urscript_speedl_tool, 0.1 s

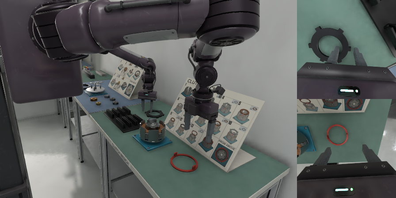R 185 332 608, 0 100 0, 58 0 -82, 88. L 7 468 1130, 0 100 0, -97 0 23, 41. Base. Camera 495, 1 33 94, 100 -3 0

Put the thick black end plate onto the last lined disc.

speedl(in_tool([0.000, 0.000, 0.000, 0.00, 0.00, 0.00]), a=5) # right
rq_move(50) # right
speedl(in_tool([0.002, -0.002, 0.035, 0.00, 0.00, 0.00]), a=5) # left
rq_move(161) # left
set_base([0.000, 0.000, 0.00])
